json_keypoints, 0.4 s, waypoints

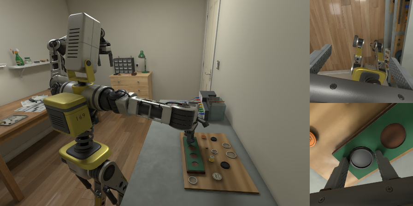R 317 -493 42, 0 0 -100, -100 5 0, 52. L 368 166 453, 0 0 -100, 0 -100 0, 110. Base. Camera -421 -664 591, 81 45 -39, 47 -88 -4
{"right": {"points": [316.2, -493.6, 162.4, 352.4, -495.1, 42.5, 280.6, -491.5, 42.3]}, "left": {"points": [368.0, 165.9, 573.1, 368.0, 100.9, 453.1, 367.9, 230.9, 453.1]}, "base": [0.0, 0.0, 0.000]}

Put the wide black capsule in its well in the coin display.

{"right": {"points": [298.7, -529.5, 194.2, 335.2, -531.1, 74.3, 263.3, -527.4, 74.0]}, "left": {"points": [367.9, 166.0, 573.2, 368.0, 100.9, 453.2, 367.8, 230.9, 453.1]}, "base": [0.0, 0.1, 0.000]}
